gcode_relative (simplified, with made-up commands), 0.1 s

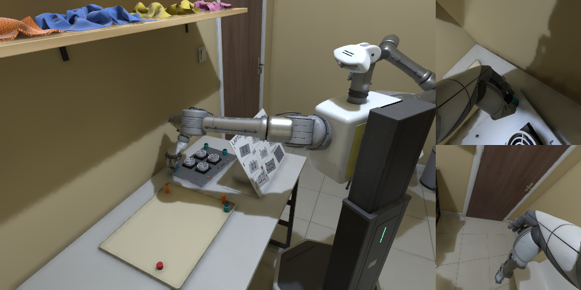R 427 -522 362, 0 0 -100, 100 0 0, 104, tips 9 -10 133, 25 112 135, 7 113 135, -11 113 131. L 614 556 39, -1 0 -100, 31 -95 0, 20, tips 16 -33 134, 26 -69 135, 6 -69 135, -11 -43 69. Base. Camera -539 856 819, 78 -38 -49, -46 -89 -5

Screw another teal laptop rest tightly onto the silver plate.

T2 G91 G1 X0.5 Y0.1 Z0.0 A-0.2 B-0.3 C-9.7 S5.0
T2 M100 (thumb) 0.3 -2.3 0.5
T2 M100 (index) 0.1 1.8 0.1
T2 M100 (middle) 0.2 2.9 -0.5
T2 M100 (ring) 0.0 -0.1 -2.2
